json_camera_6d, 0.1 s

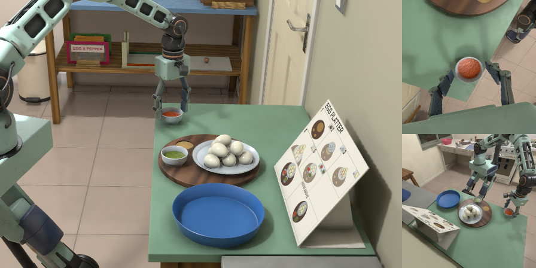R -93 -75 1762, -5 88 47, -75 28 -60, 91. Camera 819, 5 -88 -48
{"arm": {"position": [-0.093, -0.075, 1.762], "rotation": [0.656, 0.383, -0.650, -0.753, 0.280, -0.595], "gripper": 0.091}}

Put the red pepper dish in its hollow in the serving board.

{"arm": {"position": [-0.093, -0.075, 1.762], "rotation": [0.656, 0.383, -0.650, -0.753, 0.280, -0.596], "gripper": 0.069}}
